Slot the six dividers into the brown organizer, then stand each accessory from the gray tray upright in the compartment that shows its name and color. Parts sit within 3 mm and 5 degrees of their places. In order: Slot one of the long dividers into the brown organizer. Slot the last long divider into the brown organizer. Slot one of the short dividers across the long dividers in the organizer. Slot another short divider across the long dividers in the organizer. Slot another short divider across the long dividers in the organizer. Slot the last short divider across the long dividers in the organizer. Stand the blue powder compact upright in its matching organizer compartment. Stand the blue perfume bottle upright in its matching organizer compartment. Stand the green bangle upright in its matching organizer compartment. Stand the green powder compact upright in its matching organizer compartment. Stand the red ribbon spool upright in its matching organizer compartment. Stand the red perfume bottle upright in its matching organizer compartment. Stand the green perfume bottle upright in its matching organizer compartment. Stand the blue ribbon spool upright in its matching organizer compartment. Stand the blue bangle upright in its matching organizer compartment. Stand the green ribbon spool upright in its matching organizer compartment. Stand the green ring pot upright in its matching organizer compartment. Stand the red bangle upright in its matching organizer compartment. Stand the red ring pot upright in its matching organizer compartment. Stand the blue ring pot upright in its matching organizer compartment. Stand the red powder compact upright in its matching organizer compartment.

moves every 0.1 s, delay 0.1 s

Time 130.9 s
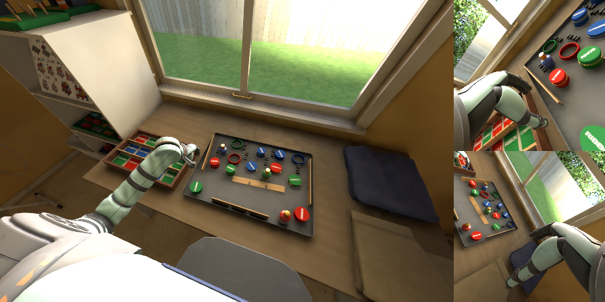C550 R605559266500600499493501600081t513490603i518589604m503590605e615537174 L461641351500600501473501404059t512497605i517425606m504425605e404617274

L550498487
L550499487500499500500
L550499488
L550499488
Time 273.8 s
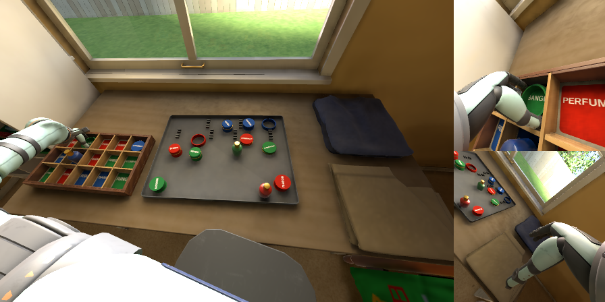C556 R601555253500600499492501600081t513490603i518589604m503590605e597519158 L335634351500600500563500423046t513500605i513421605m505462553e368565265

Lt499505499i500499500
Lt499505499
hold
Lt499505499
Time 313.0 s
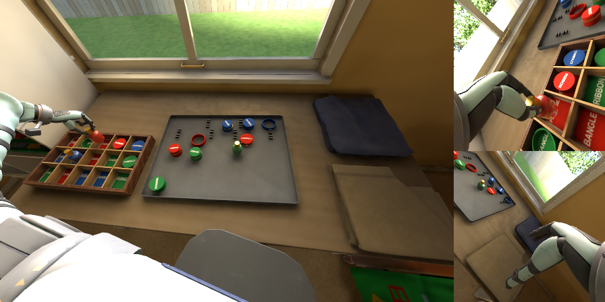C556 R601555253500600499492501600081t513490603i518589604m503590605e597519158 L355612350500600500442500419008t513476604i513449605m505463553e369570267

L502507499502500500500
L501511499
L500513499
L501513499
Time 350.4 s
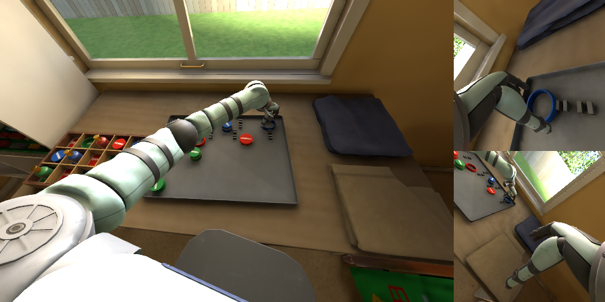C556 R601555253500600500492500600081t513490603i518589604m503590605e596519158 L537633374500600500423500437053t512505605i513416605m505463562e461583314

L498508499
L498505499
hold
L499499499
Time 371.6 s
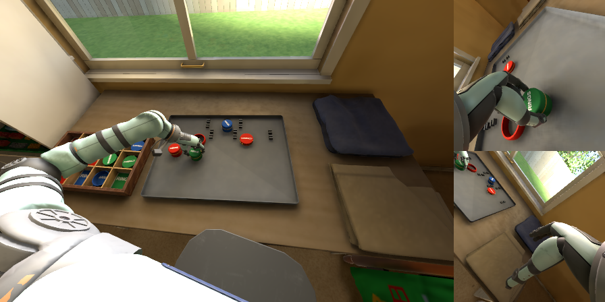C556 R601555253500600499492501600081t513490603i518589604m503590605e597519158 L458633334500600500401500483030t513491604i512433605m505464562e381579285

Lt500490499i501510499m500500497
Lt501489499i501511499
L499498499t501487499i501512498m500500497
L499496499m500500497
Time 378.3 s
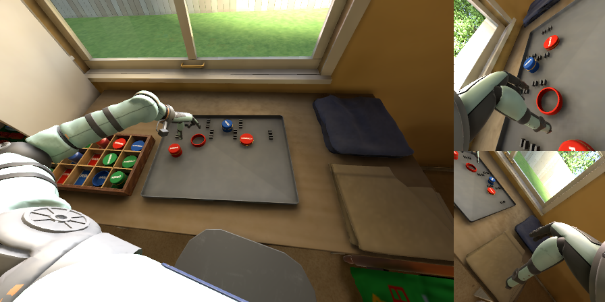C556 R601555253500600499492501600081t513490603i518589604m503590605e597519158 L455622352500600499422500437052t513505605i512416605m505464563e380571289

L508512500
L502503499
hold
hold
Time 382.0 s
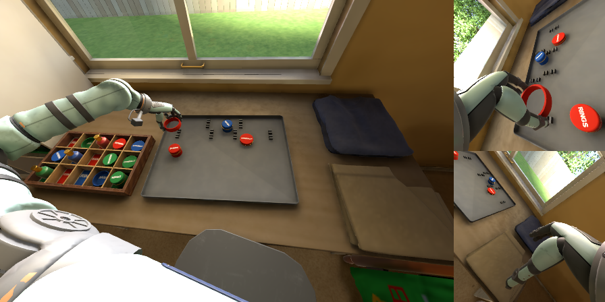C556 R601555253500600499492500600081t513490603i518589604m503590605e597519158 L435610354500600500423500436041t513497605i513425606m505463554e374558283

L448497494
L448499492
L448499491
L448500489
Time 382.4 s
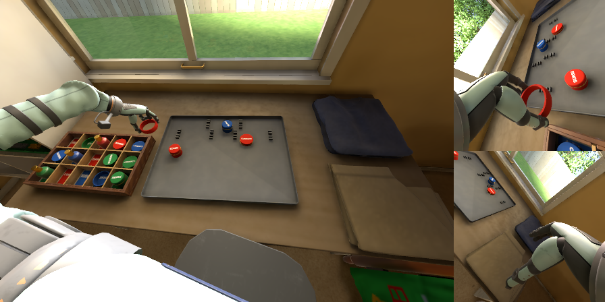C556 R601556253500600499492500600081t513490603i518589604m503590605e597519158 L409610351501600501423501437041t513497605i513425606m505463553e368553270

L449500487
L449500486
L449500484
L450500482
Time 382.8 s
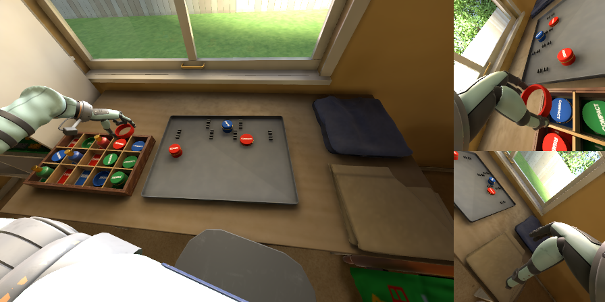C556 R601556253500600499492500600081t513490603i518589604m503590605e597519158 L387610346501600501423501437041t513497605i513425606m505463553e366558261

L451500481
L452501480
L452503478
L455506477
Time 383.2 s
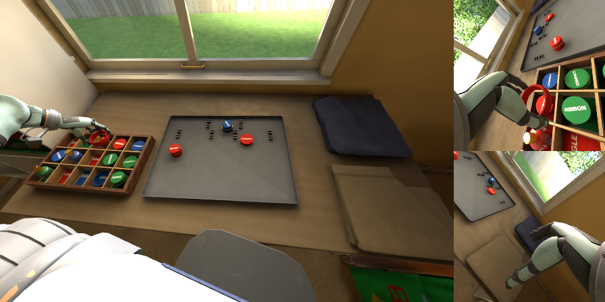C556 R601556253500600499492501600081t513490603i518589604m503590605e597519158 L366611337501600501423501437041t513497605i513425606m505463553e365561255

L463514480
L473523484
L486527490
L496525496
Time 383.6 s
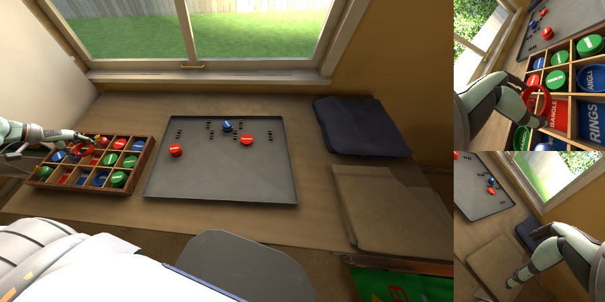C556 R601556253500600500492500600081t513490603i518589604m503590605e597519159 L354620331501600501423501437041t513497605i513425606m505463553e366567254

L500514499
hold
L501499499
hold
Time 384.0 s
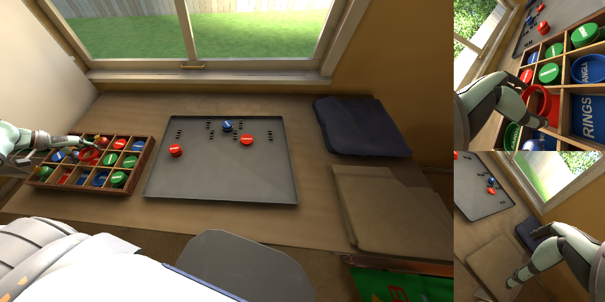C556 R601556253500600499492501600081t513490603i518589604m503590605e597519158 L353624331500600500423500436041t513497605i513425606m505463553e366569255

hold
hold
L499502498
L498507497
L499511498
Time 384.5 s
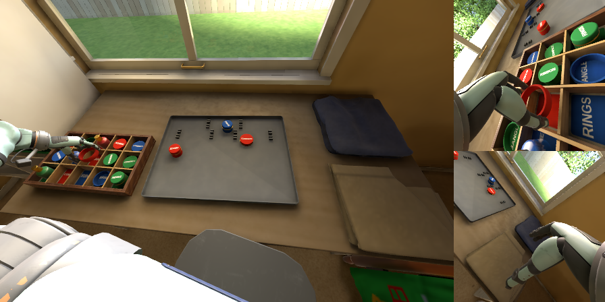C556 R601556253500600499492501600081t513490603i518589604m503590605e597519158 L353625331500600500423500436041t513497605i513425606m505463553e367571255

L500513499
L501513499
L501512499
L500510499
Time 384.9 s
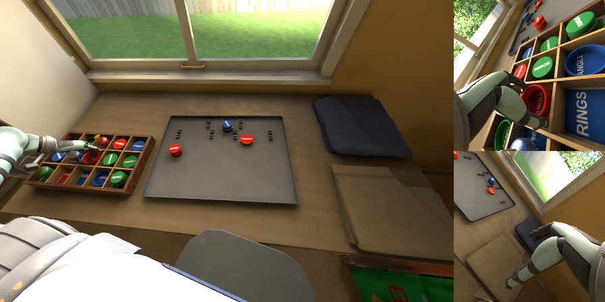C556 R601556253500600499492501600081t513490603i518589604m503590605e597519158 L353631330500600500423500436041t513497605i513425606m505463553e368575256

L500506499
L500503499
Lt501493500i500507500m500500499
Lt500498500i500502500m500500499
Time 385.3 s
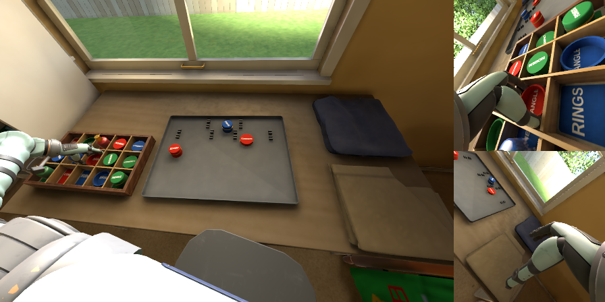C556 R601556253500600499492501600081t513490603i518589604m503590605e597519158 L353635330500600500423500436041t513497605i513425606m505463553e369576257

L501498499t500501500i500499500m500500501
Lt500501500i500499500m500500501
Lt500502500i500498500
Lt500502500i500498500
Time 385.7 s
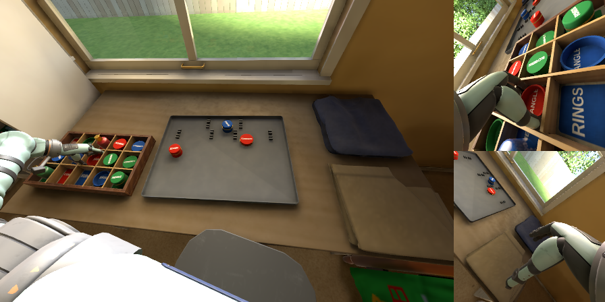C556 R601556253500600499492501600081t513490603i518589604m503590605e597519158 L353635330500600500423500436044t513499604i513423605m505463554e369576257

Lt500502500i500498500
Lt500502500
Lt500502500
Lt500502500
L500498499
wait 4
L500498498
hold
hold
L500484499t500502500e496488496
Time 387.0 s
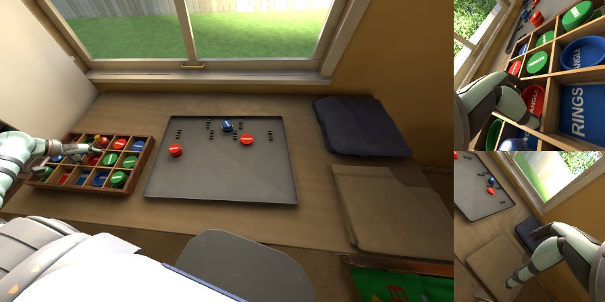C556 R601556253500600499492501600081t513490603i518589604m503590605e597519158 L353635330500600500423500436047t513501605i513421605m505463554e368576256

L500468499
L501456498
L504451499t499500500i500502500m500501509
L522461501500501500500t500497500i500504500
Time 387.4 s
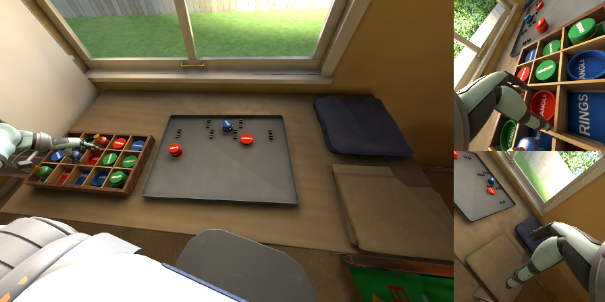C556 R601555253500600499492501600081t513490603i518589604m503590605e597519158 L353620330500600500423500436049t513503605i513421605m505463554e365565253

L541475504500502500500
L551486505500503499500t500497500
L554492505500503499500t500497500e499494496
L555496505500504499500e499492501
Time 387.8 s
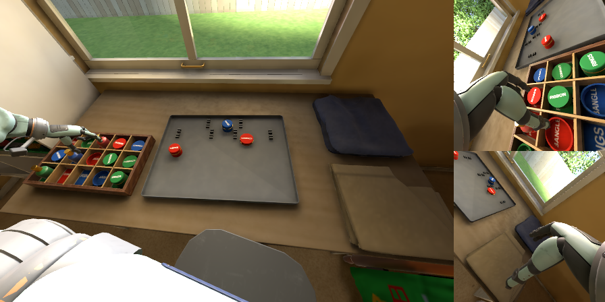C556 R601555253500600499492501600081t513490603i518589604m503590605e597519158 L370611332499600500421499439043t513499605i513424605m505464562e364560249

L555497505500504499500t500499500
L555498505500504499500t500498500i500505500m500500499
L555498505500504499500t500501500i500501500m500499500
L555499505501504499500t499500500i500501500m500499500
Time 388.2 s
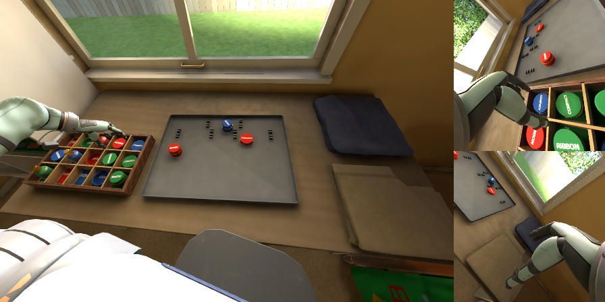C556 R601555253500600499492501600081t513490603i518589604m503590605e597519158 L394610334499600500417499444039t513497605i513427605m505464562e364556253

L555500505501504499500t500499500i500498500m500500501
L555502505500504499500e506486529
L555505505500503499500e509480533
L551510504500503499500e511483534
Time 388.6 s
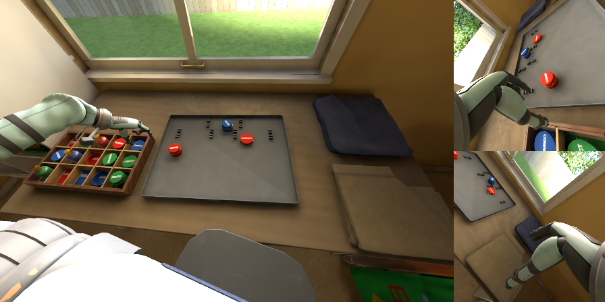C556 R601555253500600500492500600081t513490603i518589604m503590605e597519158 L418612337499600499414499448039t513496605i513426605m505463563e367550266

L544514504e511498531
L530518503501501499500m500500499
L518520502501501499500
L508512500
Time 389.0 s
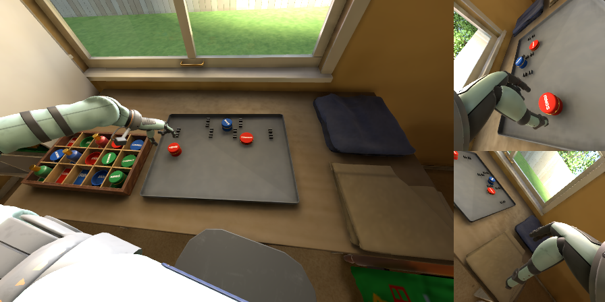C556 R601554252500600499492501600081t513490603i518589604m503590605e596519157 L433617338499600499413499450039t513496605i513425605m505463563e370549274

L502503499
hold
hold
L501507500
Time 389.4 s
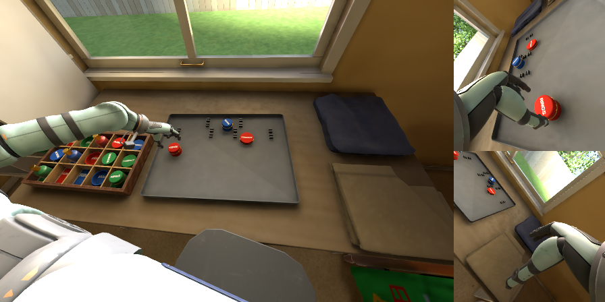C556 R601554252500600500492500600081t513490603i518589604m503590605e596519158 L435620338500600500413500451039t513496605i513425605m505463562e370554275

L502515500
L501517500
L500517499
L500514499
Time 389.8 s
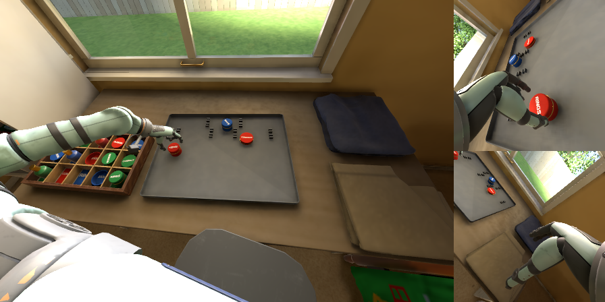C556 R601554252500600499492501600081t513490603i518589604m503590605e596519158 L436626338500600499413500451039t513496605i513425605m505463562e371559276

L500510499
L500506499
L500502499
hold
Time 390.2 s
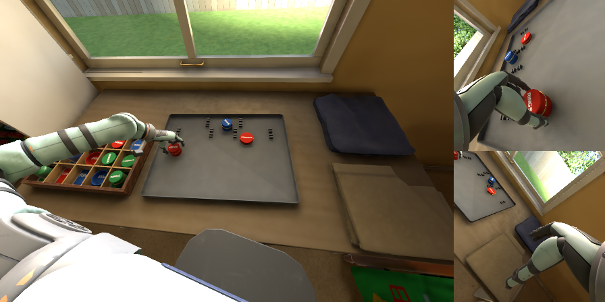C556 R601554252500600500492500600081t513490603i518589604m503590605e596519158 L436632338500600499413500451039t513496605i513425605m505463562e371564276

hold
Lt500498500i500504500
hold
Li500504500
Lt500498500i500504500
Li500505500
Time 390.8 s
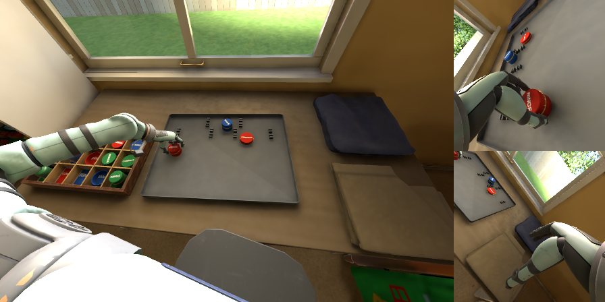C556 R601554252500600499492501600081t513490603i518589604m503590605e596519158 L436632338500600500413500451035t513494605i513430605m505463562e371564276

hold
Lt500498500i500505500
Li500505500
Lt500501500i500501500
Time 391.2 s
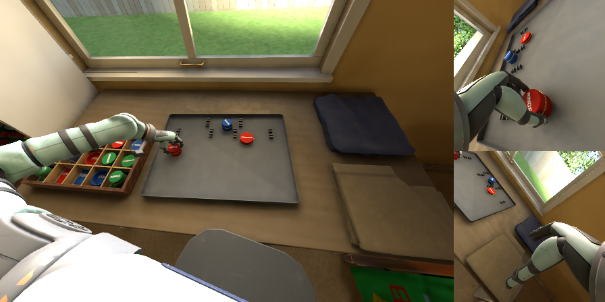C556 R601554252500600499492501600081t513490603i518589604m503590605e596519158 L436632339500600500413500451032t513494605i513435606m505463562e371564276

Lt500497499i500504499
Lt500491500i500508499m500500497
Lt500489499i501510498
L500498499i501509499
L500496499t500488499i501512498m500500497
L500488499
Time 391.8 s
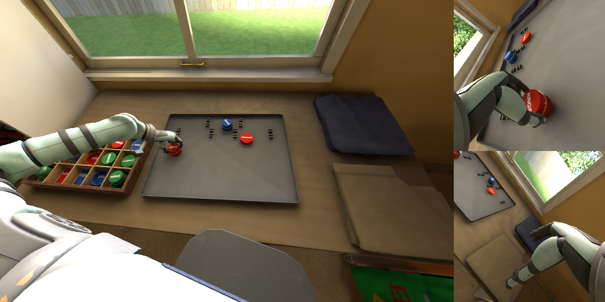C556 R601554252500600499492501600081t513490603i518589604m503590605e596519158 L436632338500600500413500451030t513492605i513436605m505463559e371564276

L500476499t501488499m500500497
L498465499
L495456501500499500500m500500498
L485457505500495500500
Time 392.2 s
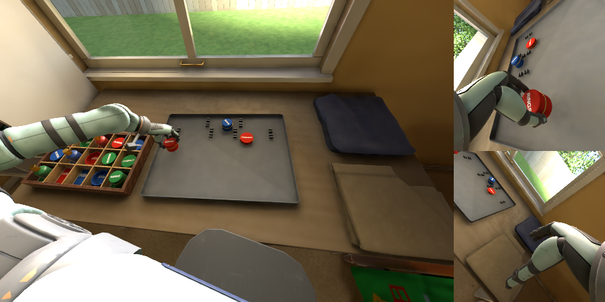C556 R601554252500600499492501600081t513490603i518589604m503590605e596519158 L435620339500600500413500451030t513492605i512436605m505463556e371556275

L472465511500491500500t500489499m500500498
L462475516500487500500
L455483517500484500500e494498485
L452489517500483500500m500499499e493505485
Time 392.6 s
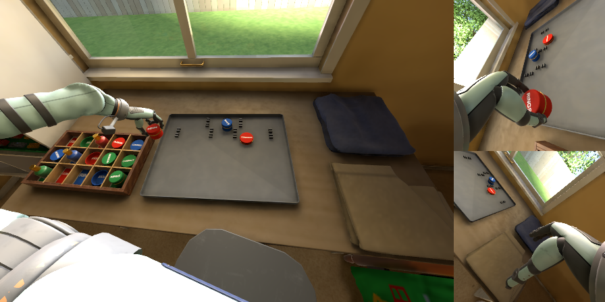C556 R601555253500600499492501600081t513490603i518589604m503590605e596519158 L419607346500600500424500435030t513492604i512436605m505463554e369542270

L452494515501482500500e494507487
L453498513501481501500
L455498511500481501500
L456499510500482501500
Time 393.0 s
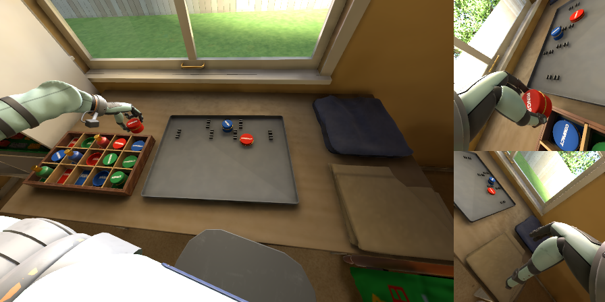C556 R601555253500600499492501600081t513490603i518589604m503590605e597519158 L400606352501600500444500417030t513492604i512436605m505462553e367545265

L456500508500482501500
L457499507500481500500
L457499506501481501500e500496498
L457499504501482501500
